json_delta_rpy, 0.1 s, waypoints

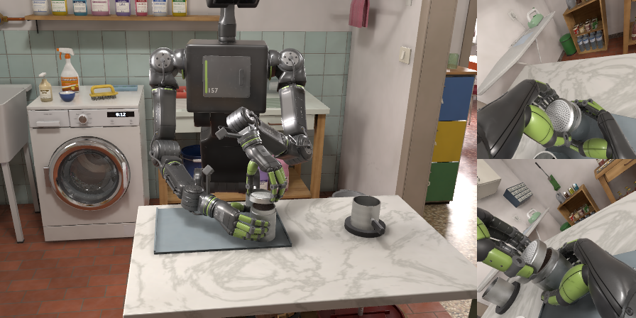R 530 110 64, -9 98 -19, 100 9 0, 68, tips 16 6 124, 21 89 126, 4 89 125, -13 88 122, -27 87 109. L 522 108 134, 15 -3 -99, -66 -75 -8, 66, tips 15 -6 125, 21 -86 126, 4 -87 125, -12 -81 121, -28 -82 109. Base. Camera 1749 23 683, -94 1 -34, 1 100 2

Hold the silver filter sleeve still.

{"right": {"position": {"x": 0.8, "y": 0.3, "z": -0.2}, "rotation": {"roll": 0.0, "pitch": 0.1, "yaw": 0.0}, "grip": 0.54, "thumb": {"thumb_x": 1.0, "thumb_y": 38.0, "thumb_z": -7.0}, "index": {"index_x": -1.1, "index_y": -18.3, "index_z": -1.1}, "middle": {"middle_x": 0.9, "middle_y": -13.7, "middle_z": -2.1}, "ring": {"ring_x": 0.1, "ring_y": -5.3, "ring_z": 0.0}, "little": {"little_x": 0.2, "little_y": 0.2, "little_z": 0.0}}, "left": {"position": {"x": 0.4, "y": -0.4, "z": 0.2}, "rotation": {"roll": 0.4, "pitch": 0.0, "yaw": -0.1}, "grip": 0.54, "thumb": {"thumb_x": 0.4, "thumb_y": -37.8, "thumb_z": -7.0}, "index": {"index_x": -1.2, "index_y": 20.9, "index_z": -2.0}, "middle": {"middle_x": 0.8, "middle_y": 12.8, "middle_z": -2.0}, "ring": {"ring_x": 0.3, "ring_y": 3.5, "ring_z": 0.2}}, "base": {"forward": 0.1, "left": 0.0, "turn_left": 0.0}}
